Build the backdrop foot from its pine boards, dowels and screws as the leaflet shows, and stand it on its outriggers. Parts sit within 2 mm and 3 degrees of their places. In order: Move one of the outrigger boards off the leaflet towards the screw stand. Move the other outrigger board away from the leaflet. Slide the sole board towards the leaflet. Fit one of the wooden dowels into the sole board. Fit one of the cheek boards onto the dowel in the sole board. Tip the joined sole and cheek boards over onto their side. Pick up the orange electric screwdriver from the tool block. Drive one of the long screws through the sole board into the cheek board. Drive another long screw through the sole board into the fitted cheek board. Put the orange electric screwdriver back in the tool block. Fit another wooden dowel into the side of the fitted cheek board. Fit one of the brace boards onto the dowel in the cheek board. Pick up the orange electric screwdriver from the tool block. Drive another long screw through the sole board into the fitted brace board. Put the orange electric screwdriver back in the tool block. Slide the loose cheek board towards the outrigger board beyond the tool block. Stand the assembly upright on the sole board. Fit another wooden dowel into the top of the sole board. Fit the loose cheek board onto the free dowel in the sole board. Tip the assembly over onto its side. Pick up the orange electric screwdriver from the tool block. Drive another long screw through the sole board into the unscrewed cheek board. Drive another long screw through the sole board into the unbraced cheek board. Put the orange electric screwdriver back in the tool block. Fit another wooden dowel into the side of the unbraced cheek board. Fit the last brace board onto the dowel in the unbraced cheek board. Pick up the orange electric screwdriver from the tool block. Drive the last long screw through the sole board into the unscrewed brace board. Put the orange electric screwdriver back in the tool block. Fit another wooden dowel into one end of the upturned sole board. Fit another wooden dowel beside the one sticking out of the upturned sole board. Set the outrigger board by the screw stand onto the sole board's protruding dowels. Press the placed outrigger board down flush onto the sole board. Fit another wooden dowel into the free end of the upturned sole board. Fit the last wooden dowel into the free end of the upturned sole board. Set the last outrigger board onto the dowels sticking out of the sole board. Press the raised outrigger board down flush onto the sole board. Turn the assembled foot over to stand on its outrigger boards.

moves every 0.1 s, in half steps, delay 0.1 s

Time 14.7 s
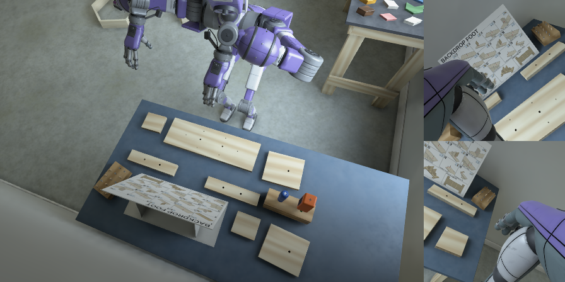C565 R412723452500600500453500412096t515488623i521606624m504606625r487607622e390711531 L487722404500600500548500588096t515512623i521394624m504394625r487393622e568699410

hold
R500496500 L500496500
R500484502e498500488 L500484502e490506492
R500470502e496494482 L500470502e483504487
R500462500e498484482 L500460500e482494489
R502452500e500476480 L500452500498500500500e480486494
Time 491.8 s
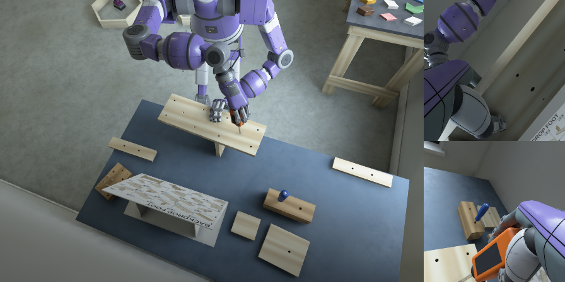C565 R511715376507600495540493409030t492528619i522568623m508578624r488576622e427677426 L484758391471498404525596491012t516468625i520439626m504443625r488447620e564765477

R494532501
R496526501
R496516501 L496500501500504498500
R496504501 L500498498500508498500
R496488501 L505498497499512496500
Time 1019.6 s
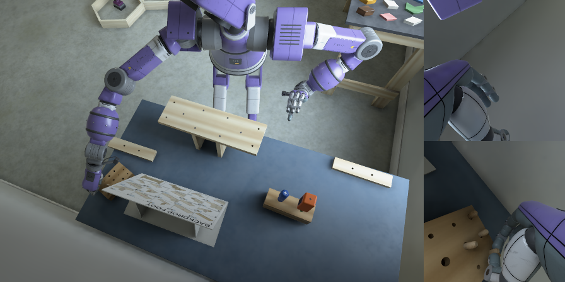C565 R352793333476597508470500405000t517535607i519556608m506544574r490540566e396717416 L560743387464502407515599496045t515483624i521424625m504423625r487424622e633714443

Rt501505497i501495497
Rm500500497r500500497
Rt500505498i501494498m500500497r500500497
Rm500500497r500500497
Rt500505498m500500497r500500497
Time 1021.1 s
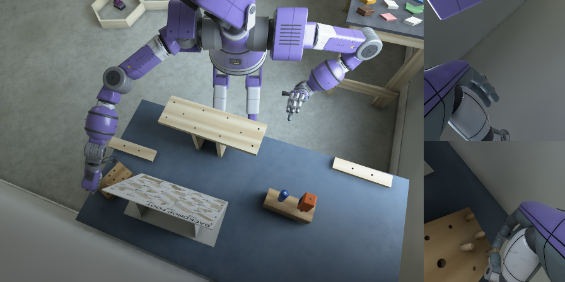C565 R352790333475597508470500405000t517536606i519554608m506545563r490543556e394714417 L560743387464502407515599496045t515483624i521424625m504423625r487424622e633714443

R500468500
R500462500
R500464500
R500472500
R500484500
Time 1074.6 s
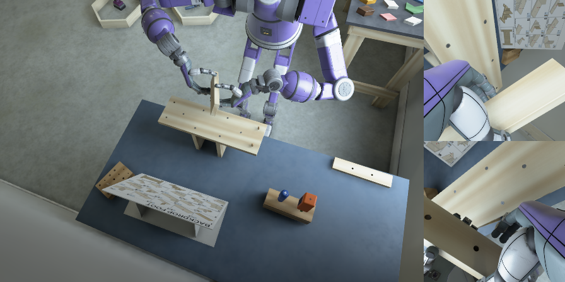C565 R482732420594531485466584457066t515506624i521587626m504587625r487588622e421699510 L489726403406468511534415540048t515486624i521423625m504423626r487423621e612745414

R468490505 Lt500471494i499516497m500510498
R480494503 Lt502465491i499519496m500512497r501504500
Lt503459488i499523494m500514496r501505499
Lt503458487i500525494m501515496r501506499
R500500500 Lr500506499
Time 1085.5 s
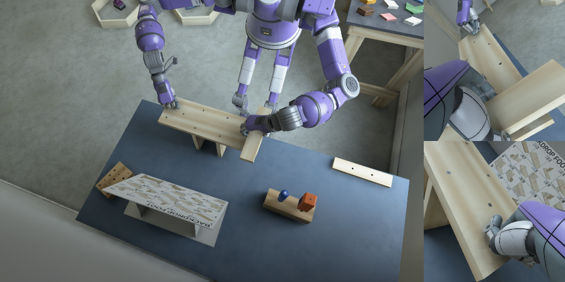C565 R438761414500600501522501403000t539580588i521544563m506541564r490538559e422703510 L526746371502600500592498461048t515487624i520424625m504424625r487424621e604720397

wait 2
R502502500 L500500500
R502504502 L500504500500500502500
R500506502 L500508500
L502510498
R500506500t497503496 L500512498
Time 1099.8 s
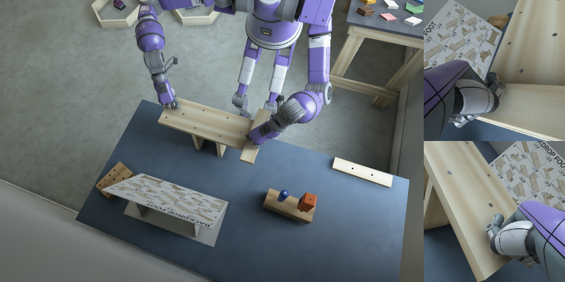C565 R438761414499600501522501403000t538581586i521544563m506541564r490538559e422704509 L527756362501600500595499532000t541419587i521457563m505460563r490463559e592747412

R500516500 L499524496
R500520500t497502497 L500532500t495498496
R500524500 L500538500t496500498
R498526500 L502542500t497501499
R498528502t497501498 L502544502t498502500
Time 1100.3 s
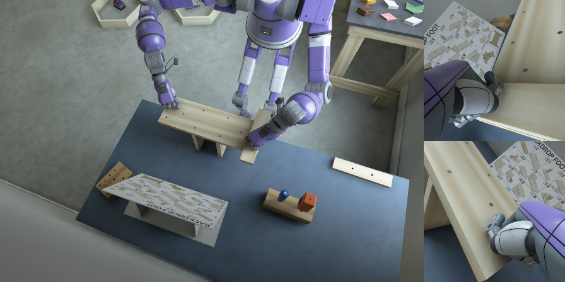C565 R438762414499600499522499403000t537582584i521544563m506540563r490538559e422704509 L527756361499600498595502532000t539418583i521457563m505461562r490463559e593748412

Rt498500498 Lt498503500
Lt498503500
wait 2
R498524502 L504536501
R498518502 L504530501t499495503
R498510502 L505516503t497494502
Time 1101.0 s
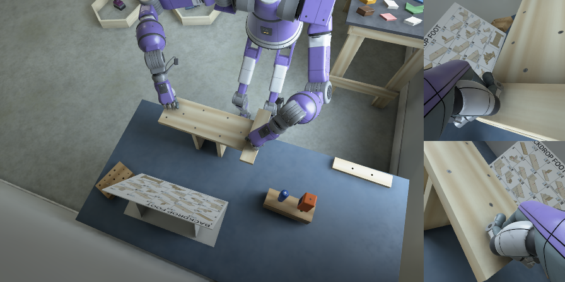C565 R438762413499600498522498403000t537581583i521543563m506540563r490538559e422704510 L527756361498600497595503533000t537420581i521458563m505461562r490463559e593748412

R498502502t500502501e499492496 L505504505t496492500
R498498502 L509496517t494493497
R498496502t500502500 L513490532t496496498
L520492548t501499499
L523498557t502500499
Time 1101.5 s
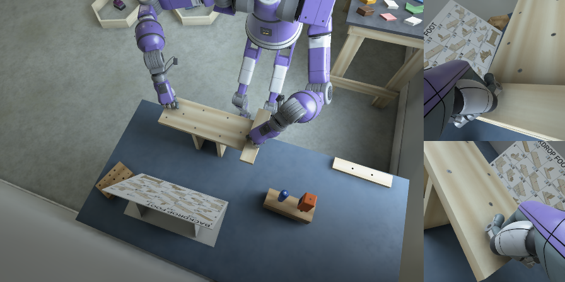C565 R438761414499600501522501403000t538581585i521543563m506541563r490538559e422703510 L529755366501600500595499533000t537417587i521456563m505460564r490463559e595749414

L525500559t502500499
L525502559
L523504557t500499498
L521504553t500498498
R500504500 L516508540
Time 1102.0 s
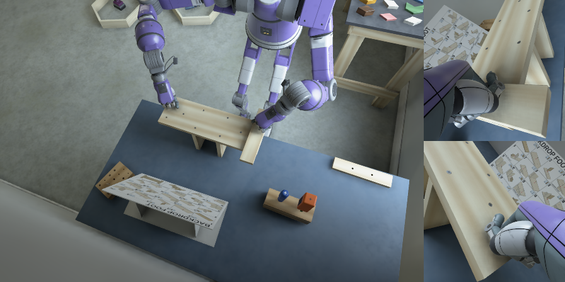C565 R438761414499600501522501403000t538581585i521543563m506541563r490538559e422703510 L535754381501600499595499533000t540418587i521457563m505460564r490463559e602754420

R500508500 L510514525
R500512500 L504518510
R500514500 L500524502t498499498
R500520500t498502498 L500530502t496500498
R500524500t497503496 L502536502t497502499
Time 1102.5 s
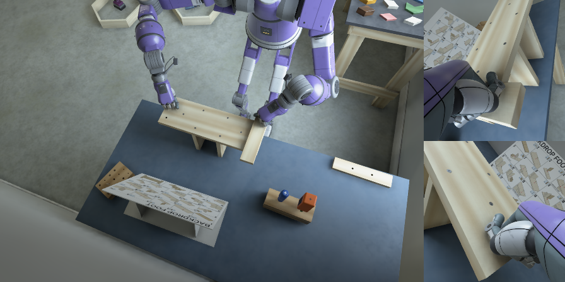C565 R438761414499600500522500403000t538581585i521543563m506541563r490538559e422703509 L537756387500600499594501533000t541418586i521457563m505460563r490463559e605757425

R500526502 L502540500
R500528502t497502496 L502542500t498503500
Rt497502496 Lt498502499
hold
Rt497502498
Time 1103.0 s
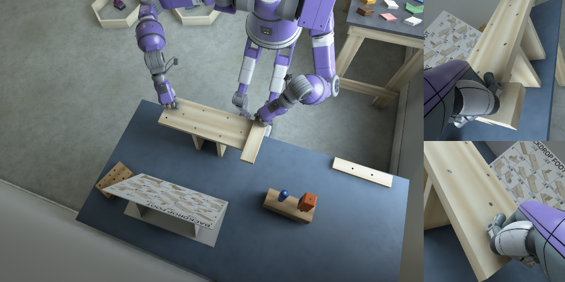C565 R438762413499600498522498403000t536581582i521543563m506540562r490538559e422704509 L537757387498600497594503533000t537420582i521458564m506461562r490463559e606757426

Rt499502500 Lt500496502
Rt500502501 Lt497494501
Rt499502500 Lt495493498
R501526504t497502498 Lt494493495
R501522504t497501497 L502534502t494495492
R501518504 L502528500t494497493
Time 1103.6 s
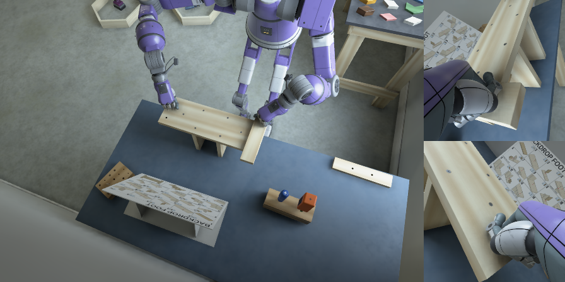C565 R438762413499600498522498403000t537582583i521544563m506540562r490538559e422704510 L537757387498600497594503533000t536416584i521456563m506461563r490463559e606758426

R501510504t497501497 L502514500t497498495
R501502504t499502500 L501502496t501499500
R500498502t500502500 L495494483t503499501
R500496500t501502500 L487490470t503499501
Rt500502500 L481492454t502499501
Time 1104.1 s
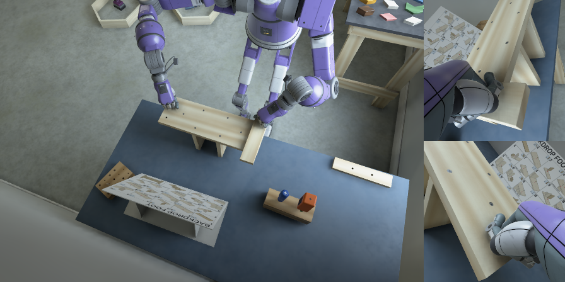C565 R438761414499600501522501403000t537581584i521543563m506541563r490538559e422704510 L537755384501600500595499533000t539418585i521457563m505460563r490463559e604756423

Rm500500499 L477498445
Rt500502499 L477500441
L477500441
Rt499502499 L475502443
Rt499502499 L478504449
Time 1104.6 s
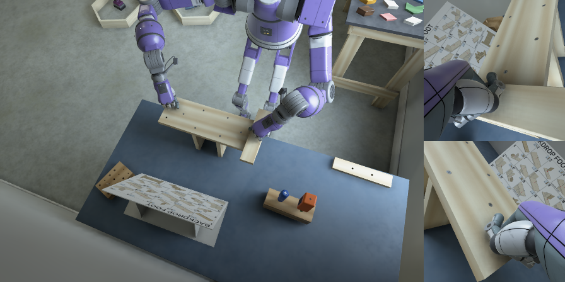C565 R438761414499600501522501403000t539581585i521544563m506540562r490538559e422703509 L530755368502600501595498532000t541418587i521457563m505460564r490463559e595749414

R500504500 L484508460
R500508500 L490514475
R500512500 L496518488
R500514502 L500522498
R500520500t497501497 L502530500t496498496
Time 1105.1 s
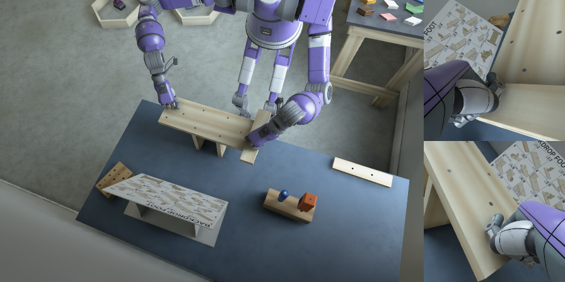C565 R438762414499600500522500403000t539582585i521544563m506540562r490538559e422703509 L527756361500600499595500532000t541418586i521457563m505460563r490463559e593747412

R500524500t497500498 L502538500t496500498
R500526500 L502540500t497501499
Rt498500499m500500501 L502542500t498502500
R498526502t498500498 Lt498503500
L504542501t498503500
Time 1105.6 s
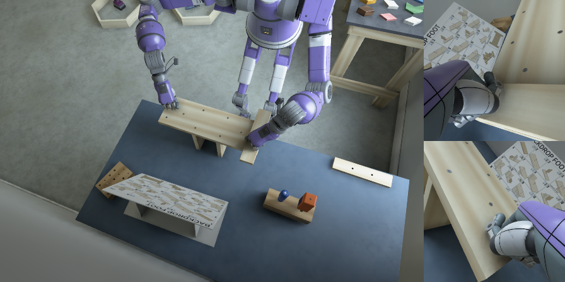C565 R438762414499600498522498403000t537581583i521543564m506540562r490538559e422704510 L526757361498600497595503532000t538419582i521458564m505461562r490463559e593748413

hold
hold
R498522502t499503501 L504536501
R498516502t498504499 L504528501
R498508502t497504498 L505516503t501496503
R500500502t496504495 L507502507t497494502
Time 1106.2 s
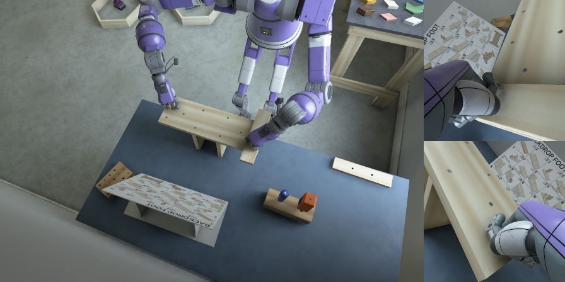C565 R438762414499600499522499403000t537582584i521543564m506540562r490538559e422704510 L527757361499600498595502533000t537420582i521458564m505461562r490463559e593748412

R500498500t497502498 L511496520
R500496500t500502500 L516492536t500498501e508512513
Rt500501500 L520492548t502499500
Rt500501500 L523498555
Rt500502499 L525502559t501498499
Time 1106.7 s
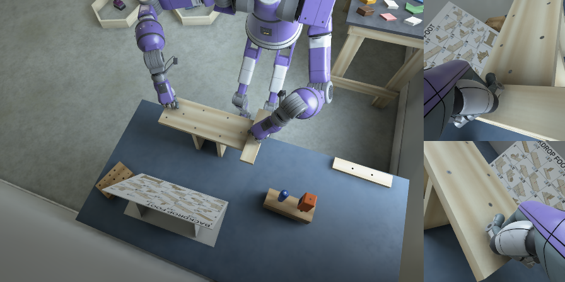C565 R438761414499600501522501403000t538581585i521544564m506540563r490538559e422704510 L531755370501600499595499533000t540418587i521457564m505460564r490463559e595750415

L523502559
L523502555t500498498
L520504551
R500504500 L516510538
R500508500 L510514525
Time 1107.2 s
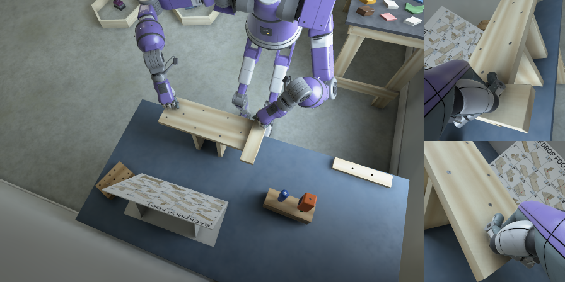C565 R438761414499600501522501403000t539581585i521544564m506540563r490538559e422704509 L537756386501600500595499533000t541418587i521457563m505460564r490463559e604756424

R500512500 L504518510
R500514500 L500524502t496499497
R500520502t497501497 L500532502t497501499
R500524502t497501498 L500538502t498503500
R500526502t498500499 L502542502t498504501
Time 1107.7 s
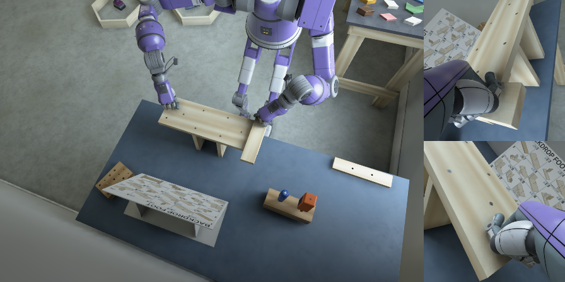C565 R438762413499600499522499403000t538582584i521544564m506540562r490538559e422704509 L537757387498600498594502533000t539419584i521457564m506461563r490463559e605758426

Rt498499499 L502542502t499503500
R498528502 L502542502t498502499
Rt498500499
hold
Lt498495501
Lt496493500
Lt495491498
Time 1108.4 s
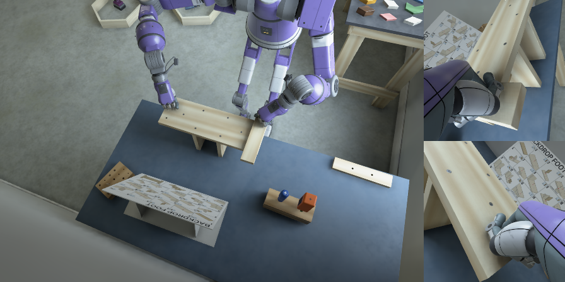C565 R438762413499600498522498403000t537581582i521543564m506540562r490538559e422704510 L537757387497600497594504533000t537418584i521457564m506461563r490463559e605758427

R499526504 Lt494492495
R499524504 L502536502t493494492
R499518504 L502528500t494496493
R499510504 L502516500t503501501
R501502504 L499502496
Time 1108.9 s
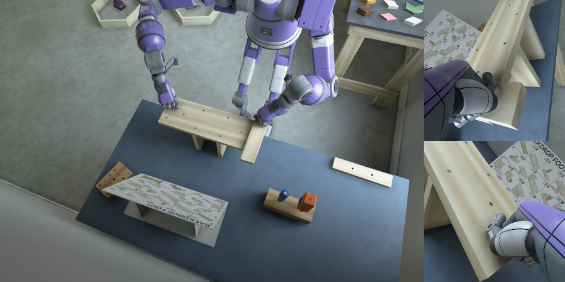C565 R438762413499600499522499403000t537581583i521543564m506540562r490538559e422704510 L537757387499600498594502533000t536417584i521456563m505460563r490463559e605758426

R500498502t500502501 L494496485t503500501
R500496500 L487490470t501499500
L483490454
Rt500502499 L477496445
L475500441
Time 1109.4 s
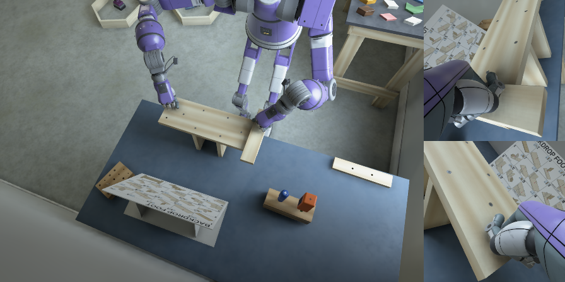C565 R438761414499600501522501403000t538581585i521543564m506540563r490538559e422704510 L534755377501600500595499532000t540418586i521457564m505460564r490463559e600753419

L475502441
Rt499502499 L477502441t500498499
L479504447
R500504500 L484508462
R500508500 L490514475
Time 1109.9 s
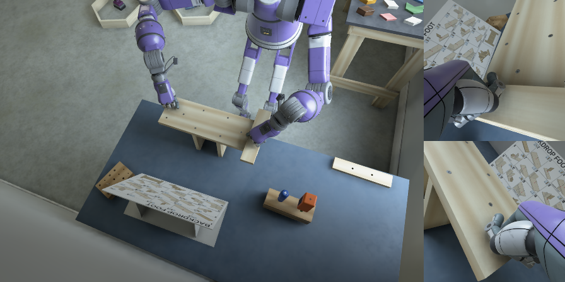C565 R438761414499600501522501403000t539581585i521543564m506540563r490538559e422704509 L528756363501600501595498532000t541418587i521457564m505460564r490463559e593748412

R500512502 L496520488
R500514500 L500524498
R500520500t497502497 L500530500t496499498
R500524500t497501497 L502538500t497501499
R498526500 L502542500t498503501
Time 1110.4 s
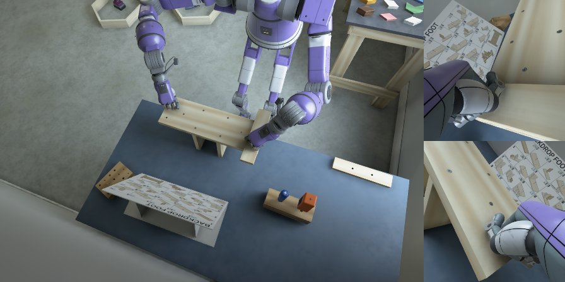C565 R438762414499600499522499403000t538582584i521544564m506540562r490538559e422704509 L527757361499600498595501532000t540418585i521457563m505461563r490463559e593748412

Rt498500498 L502542500t499505502
R498526502t498500498 Lt499505502
L504542501t499504501
L504542501
R498526502
Rt500502501 Lt500496502
Lt497494501
Rt499503501 Lt495492498
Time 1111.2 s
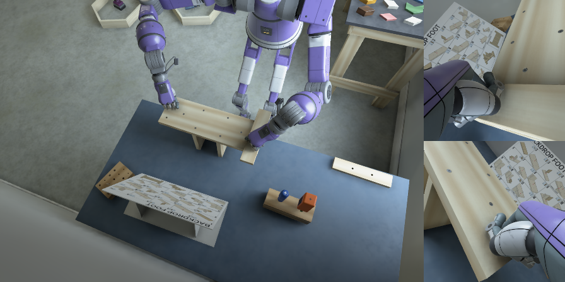C565 R438762413499600498522498403000t537581583i521543564m506540562r490538559e422704510 L526757361498600497595503532000t539419583i521458564m505461562r490463559e593749413

R498522502t497503498 L504536501t494493496
R498518502t496503495 L504530501t494495494
R498510500t497502496 L505518503t495497494
R498502500t497502496 L505504505
R498498500t499501499 L509496517t503500502
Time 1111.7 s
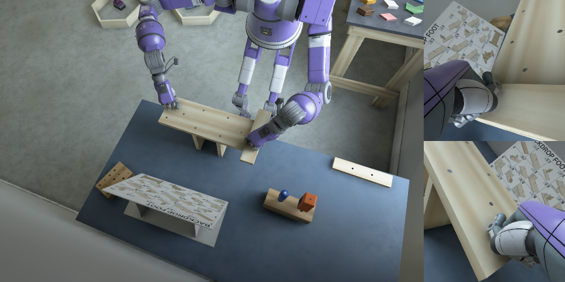C565 R438762414499600500523500403000t536582583i521544564m506540562r490538559e422704510 L527757361499600498595501533000t536417583i521456563m505460563r490463559e593748412

R500496502t500501500 L513492532
R500496502 L520492548t503500502
Rt500502500 L525498557
L526502561
Rt500502500 L523502559t500499499
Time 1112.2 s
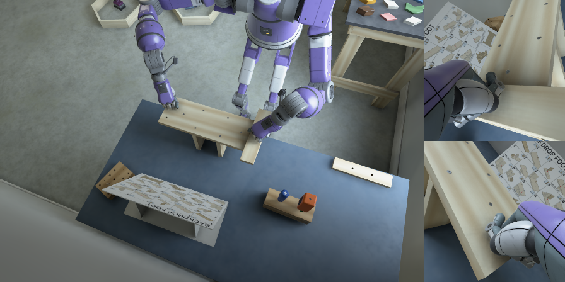C565 R438761414499600501522501403000t538581584i521543564m506540563r490538559e422704510 L531755371501600499595499533000t540418586i521457564m505460564r490463559e597751416

L523502557
L523504553
R500504500 L516510540
R500508500 L510514523
R500512500 L504518512
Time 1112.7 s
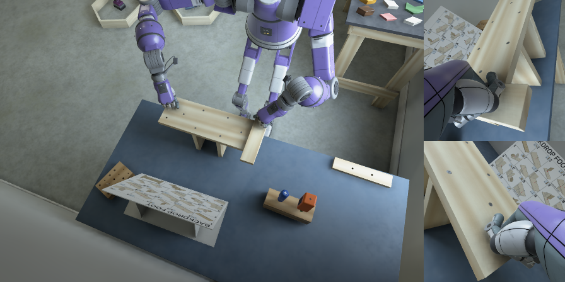C565 R438761414499600501522501403000t539581585i521544564m506540563r490538559e422704510 L537756385501600500595499533000t541418586i521457564m505460564r490463559e604756423

R500514500 L501524504t497498498
R500520500t497502497 L500532502t496499497
R500524502t497501498e499498496 L500538502t497501499
R500526502t498500499 L502542502t498502500
R500528502t498499499 L502544502t498503500
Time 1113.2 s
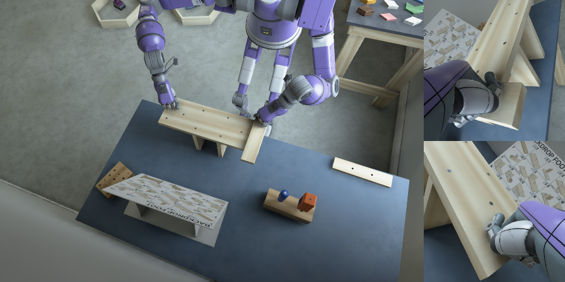C565 R438762413499600499522499403000t538582584i521544564m506540562r490538559e422703509 L537757386498600497594503533000t539418584i521457564m506461563r490463559e606758426

Lt498503500
hold
hold
R499524504 L504536501
R499518504 L504530501
R501510504 L502516500t501496502
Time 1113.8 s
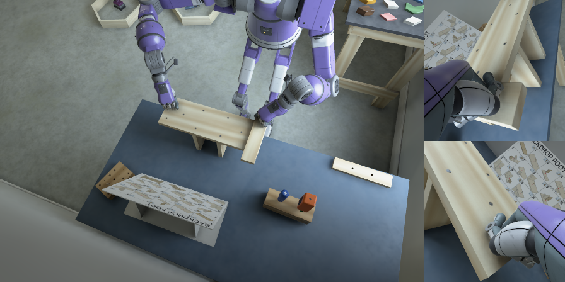C565 R438762413499600498522498403000t537581583i521543564m506540562r490538559e422703509 L537757386498600497594503533000t537420582i521458564m506461563r490463559e606758426

R501502504 L502504498t497494501
R500498502t500502500 L496496485t499495501
R500496502 L487490470t501498501
L481492454
Rt500502500 L477496443t501499499
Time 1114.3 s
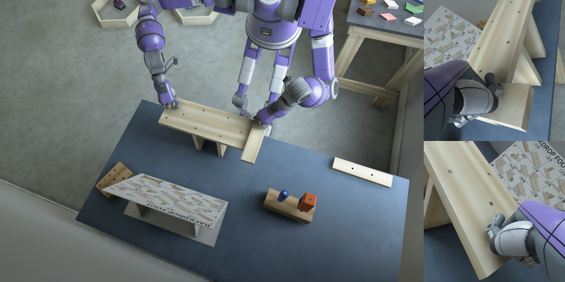C565 R438761414499600501522501403000t538581584i521543564m506540563r490538559e422703510 L536756383501600500595499533000t539418586i521457564m505460564r490463559e603756422

L477500441
L475500441t500498498
L475502443
L477504447
R500504500 L486508462
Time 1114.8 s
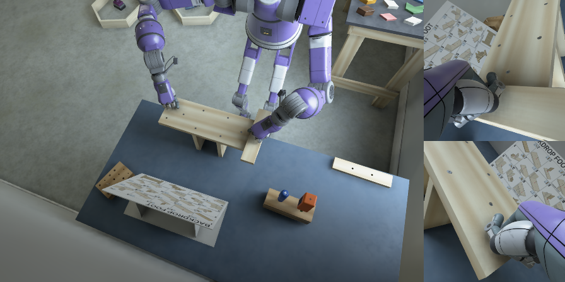C565 R438761414499600501522501403000t539581585i521543564m506540563r490538559e422703510 L529756366501600501595498532000t541418587i521457564m505460564r490463559e594748413

R500508500 L490514475
R500512500 L496518488
R500514500 L499524496
R500520500t497502497 L502532498t495499497
R500524500 L502538500t496500498
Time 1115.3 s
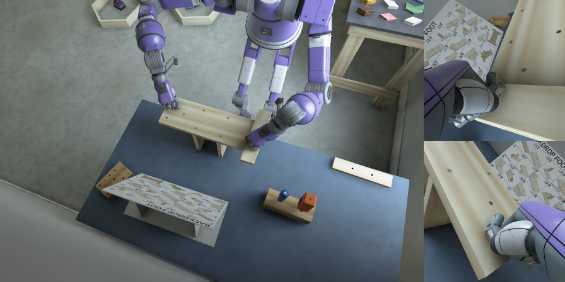C565 R438762414499600500522500403000t539581585i521543564m506540563r490538559e422703509 L527757361500600499595501532000t541418586i521457564m505461563r490463559e593748412

R498526500t497501498 L502542500t497502500
R498526500t498500498 L502544500t498503500
hold
Lt498503500
hold
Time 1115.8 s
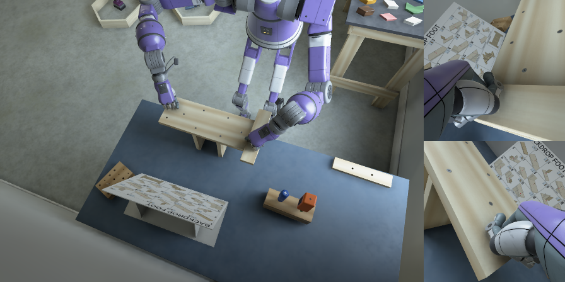C565 R438762413499600498523498403000t537581582i521543564m506540562r490538559e422704509 L526757361498600497595503532000t537420581i521458564m505461561r490463559e593749413

R498526502
hold
Lt499495503
Lt497493502
R498522502 L504536501t496492501
R498518500 L504530501t495493499
R498510500 L504518501t494495496
R498502502 L505506503t495498495
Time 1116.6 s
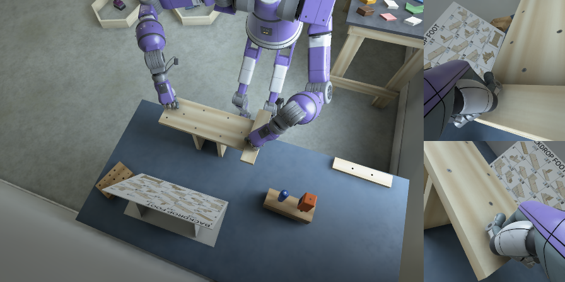C565 R438762414499600499522499403000t537581582i521543564m506540562r490538559e422704510 L527757361498600498595502532000t537415586i521455563m505461562r490463559e593748412

R498498502t500502501 L509498517
R500496500 L515492532t503501500
R500496500 L522492547
L523498557e520522527
L523500559t501499500
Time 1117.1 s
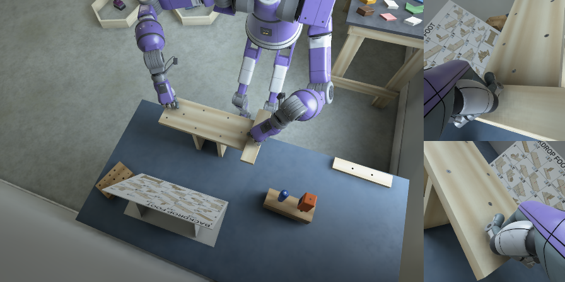C565 R438761414499600501522501403000t538581585i521543564m506540563r490538559e422703510 L530756368501600500595499533000t539418585i521457564m505460564r490463559e596750414

L523502559
L523504557
L523504553
R500504500 L516508540
R500508500 L510514525
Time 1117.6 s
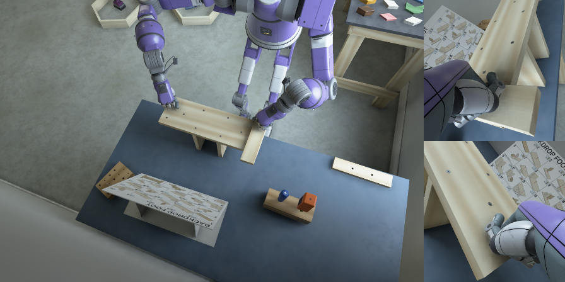C565 R438761414499600501522501403000t538581585i521543564m506540563r490538559e422703509 L537756385501600499595499533000t541418586i521457564m505460564r490463559e604756424

R500512500 L504520512
R500514500 L503524504t497498497
R500520502t497502498 L502532502t496500498
R500524502t497502496 L500538502t497502499
R500526502t497502497 L502542502t498503500
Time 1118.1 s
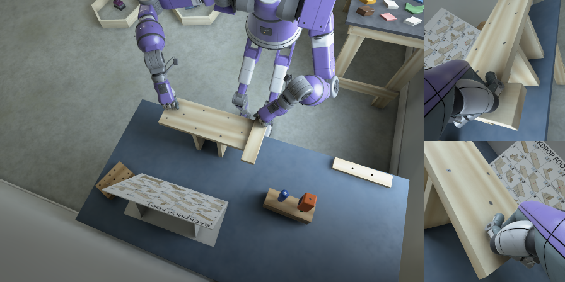C565 R438762413499600499522499403000t538582584i521543564m506540563r490538559e422703509 L537757387499600498594502533000t539418584i521457564m506460563r490463559e605758426

R500528502t497501497 L502544502t498503500
L502544502t498502499
hold
hold
R499524504 L504538501t501496502
R499518504 L504532501t497495502
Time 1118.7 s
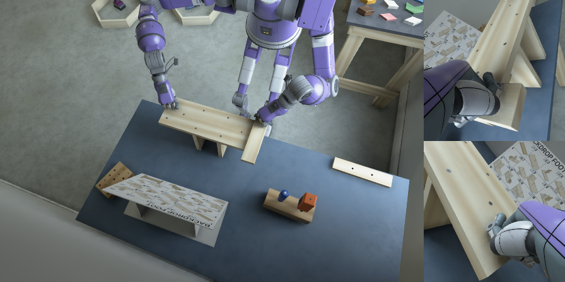C565 R438762413499600498522498403000t537581582i521543564m506540562r490538559e422704509 L537757386497600497594504533000t537420581i521458564m506461563r490463559e606758426

R501510504t501502501 L502518502t496493500
R501502504 L502504498t495494497
R500498502 L496498485t494495494
R500496502t500502500 L487492470t497498497
R500496500 L481492454t501499499
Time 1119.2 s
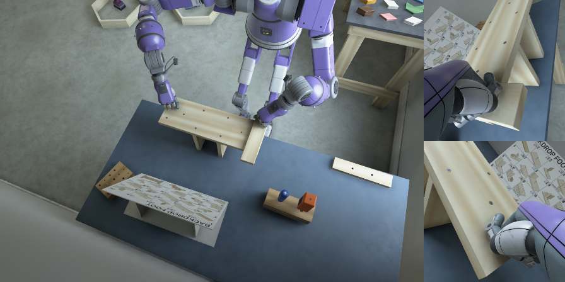C565 R438761414499600500522501403000t538581585i521543564m506540563r490538559e422704510 L537757385501600500595500533000t536417585i521456563m505460564r490463559e604757424

L477496443t503499500
L474500439t502499500
L474500439t501499500
L477502443
R500502500 L479504447t500499499
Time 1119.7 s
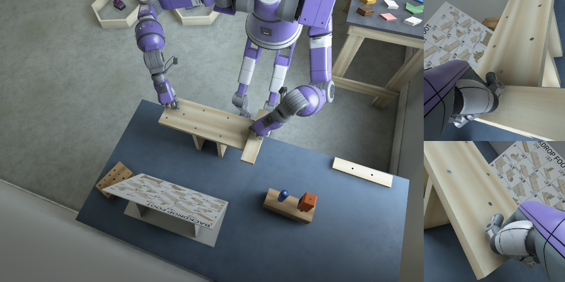C565 R438761414499600501522501403000t539581586i521544564m506540563r490538559e422703510 L530756369502600501595498532000t540418586i521457564m505460564r490463559e595750414

R500504500 L484508460
R500508500 L490514475
R500512500 L496518488
R500514500 L499524496
R500520500t497501498 L500532500t496499497
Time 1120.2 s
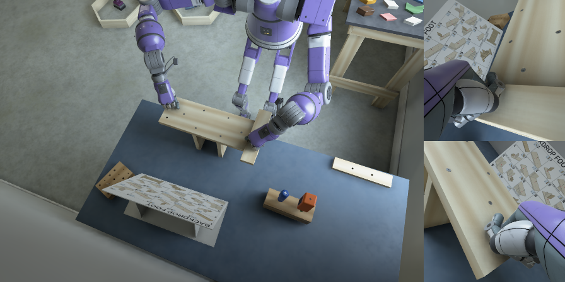C565 R438761414499600500522501403000t539582585i521543564m506540563r490538559e422704509 L527757362501600500595499532000t541418586i521457564m505460563r490463559e592748412

R500524500t497500499 L502540500t496501499
R500526500t498499500 L502542500t497502500
Rt498499500 L502544500t498503500
R498526500t498499500 L504546499
Rt498499499 Lt498502499
